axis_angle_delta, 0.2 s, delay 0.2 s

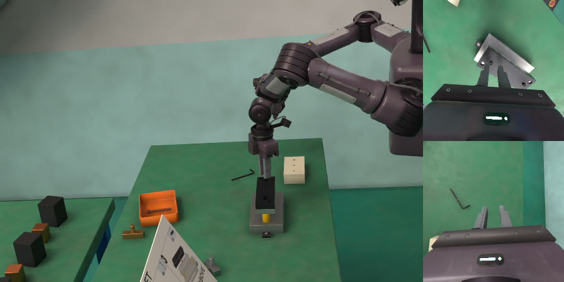R 627 -251 157, 58 -3 -81, 34 -90 28, 26. L 508 67 128, 0 0 -100, -70 71 0, 19. Base. Camera -62 1782 1053, 36 -84 -41, -93 -35 -9

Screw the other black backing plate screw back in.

right position: 0.0 0.1 0.0
left position: -1.3 5.0 0.2; rotation: 0.00 0.00 1.00 12.8; gripper: 1.5
